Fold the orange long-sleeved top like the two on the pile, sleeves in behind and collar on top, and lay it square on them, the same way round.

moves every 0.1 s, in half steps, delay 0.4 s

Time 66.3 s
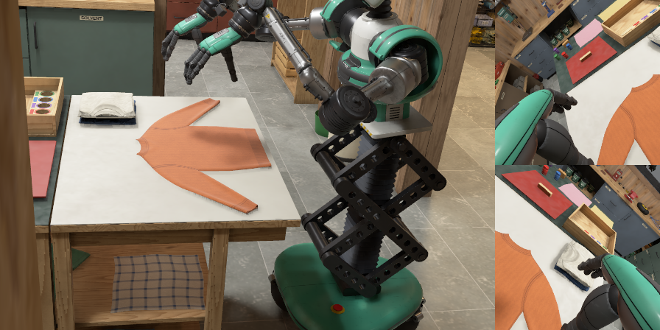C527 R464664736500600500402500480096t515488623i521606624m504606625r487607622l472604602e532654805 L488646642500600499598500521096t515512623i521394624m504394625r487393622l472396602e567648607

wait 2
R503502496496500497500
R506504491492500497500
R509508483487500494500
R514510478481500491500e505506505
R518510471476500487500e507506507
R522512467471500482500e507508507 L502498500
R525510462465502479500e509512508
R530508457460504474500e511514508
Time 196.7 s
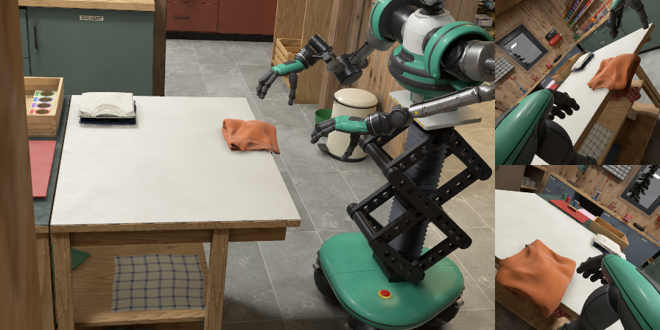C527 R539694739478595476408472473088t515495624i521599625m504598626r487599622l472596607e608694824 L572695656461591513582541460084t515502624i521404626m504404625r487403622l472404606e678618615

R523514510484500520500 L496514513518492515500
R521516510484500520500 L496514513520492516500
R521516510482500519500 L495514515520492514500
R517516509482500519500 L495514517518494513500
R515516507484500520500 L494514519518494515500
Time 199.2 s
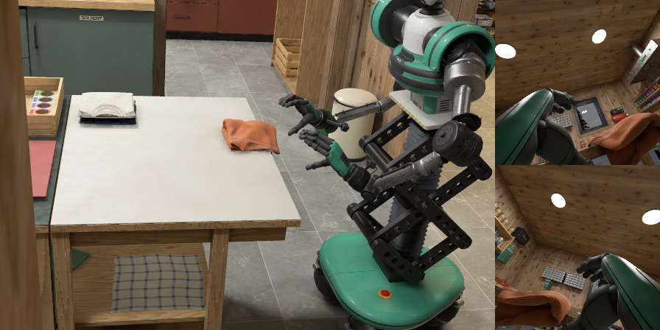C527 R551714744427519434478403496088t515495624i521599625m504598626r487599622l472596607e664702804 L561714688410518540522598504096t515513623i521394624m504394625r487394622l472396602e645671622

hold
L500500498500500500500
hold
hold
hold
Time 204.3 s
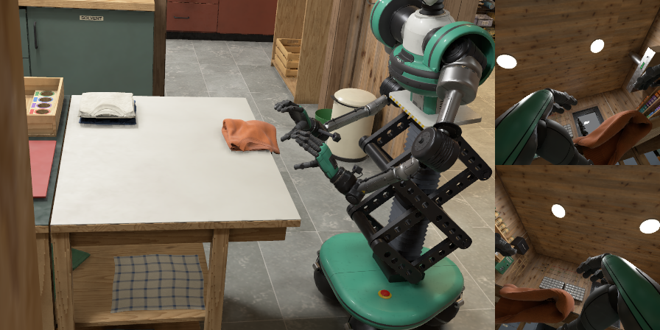C527 R546717741427512432486401498088t515495624i521599625m504598626r487599622l472596607e653705806 L554720699409511540514599503096t515513623i521394624m504394625r487394622l472396602e636681633

R480500486e474502499 L472502519
R480500486e476502498 L472502517
R480500486e474502497 L472502517
R480500486e474502499 L470500517
R480500486e474502497 L470500517
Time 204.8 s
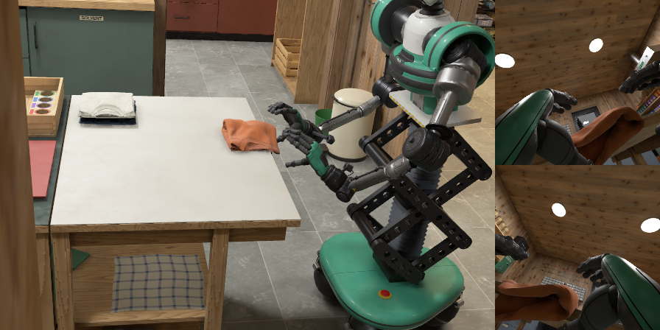C527 R540718738427512433486401498088t515495624i521599625m504598626r487599622l472596607e646706806 L548721705409511540514599503096t515513623i521394624m504394625r487394622l472396602e631684638

R480500486e476502498 L469500515
R480498486e476502498 L471498515
R482500487e476500498 L474498511
R484498487e478500496 L476500510
R490498490 L481498507
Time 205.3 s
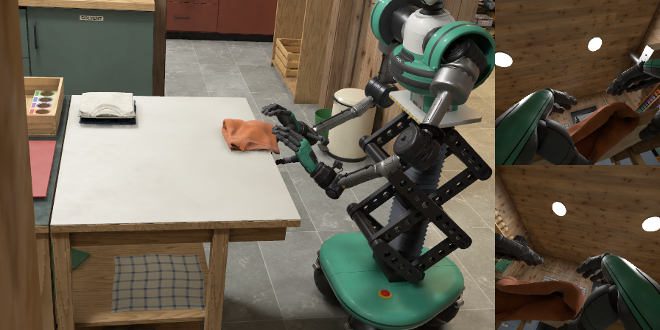C527 R535718734427512433486401498088t515495624i521599625m504598626r487599622l472596607e639707806 L541722710409511540514599503096t515513623i521394624m504394625r487394622l472396602e627686643

R493498493 L487498506
R496500497 L491498503
hold
R500500500
hold
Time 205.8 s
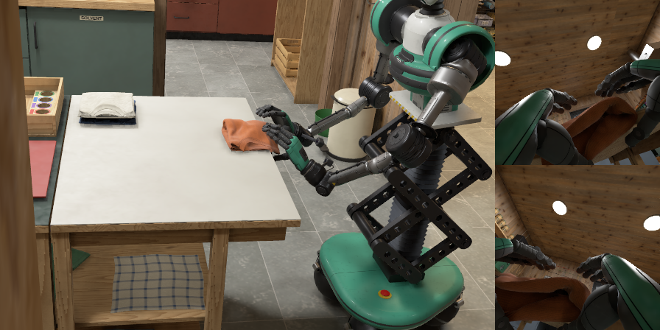C527 R531718731427512433486401498088t515495624i521599625m504598626r487599622l472596607e634707805 L534722713409511540514599503096t515513623i521394624m504394625r487394622l472396602e623686648

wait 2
Rt500502500i500499500l499500500
R500498500t500507500i500495500m500496500r500496500l500495502 L498498502
R502496500i500495500l500495502 L494496501
Rt500506500i500495500m500496500r500496500l500494501 L491494503
Rt500506500i500495500m500495500r500496500l500496500 L493494503
R500496500t500506500i500495500r500496500l500498500 L496494501
R502496500t500506500i500495500m500495500r500496500l499501499 L498492500
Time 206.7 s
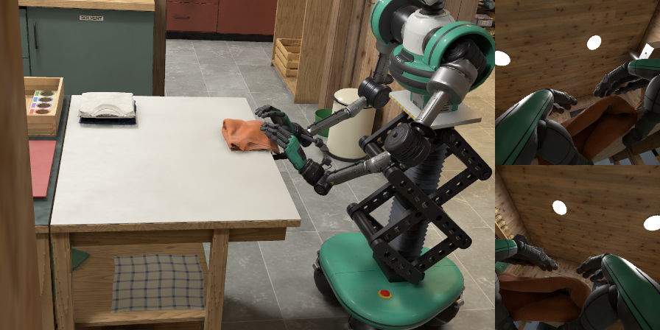C527 R530718730427512433486401498084t515498624i521596625m504597626r487598622l472593608e633707804 L533722713409512540514599503096t515513623i521394624m504394625r487394622l472396602e622687649

Rt500505500i500495500m500495500r500496500l499503498 L498490500
R502498500t500505500i500495500m500495500r500496500l499503498 L500490500
Rt500505500i500495500m500495500r500496500l499503498 L500490500
R500498500t500504500i500495500m500495500r500495500l499508498 L500488500
R500498500t500504500i500495500m500495500r500495500 L500486500
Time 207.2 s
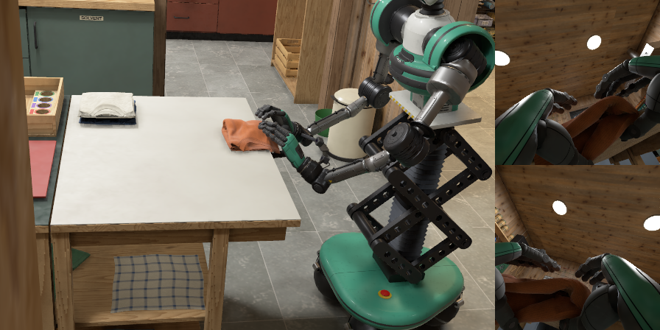C527 R531717730427512433486401498066t515507624i521588625m504590626r487591622l474583611e634707805 L531720713409512540514599503096t515513623i521394624m504394625r487394622l472396602e622686649

R502496500t500504500i500495500m500495500r500495500 L500488498
Rt500504500i500495500m500495500r500495500 L502488498
Rt500503500i500495500m500494500r500495500 L504488501
R500498500t500503500i500495500m500494500r500495500 L506488501
R500496500t500503500i500495500m500494500r500495500 L508488499
